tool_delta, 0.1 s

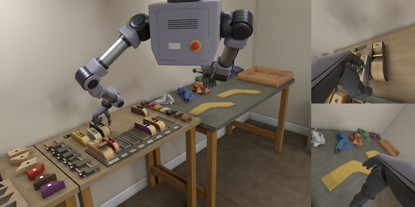R 311 681 1835, -6 100 -4, 38 6 92, 96, tips 15 -12 123, 26 105 124, 5 106 125, -16 106 122, -40 102 103. L -369 753 1524, 9 100 -3, 97 -10 -22, 59, tips 15 -10 124, 24 -84 126, 5 -84 125, -11 -40 66, -27 -38 59. Base. Camera 1698, -2 39 92, 100 6 0

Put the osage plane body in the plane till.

R500500500 L489479498500502482499t500501500i500500500m500500500r500500500l500500500 B500500500
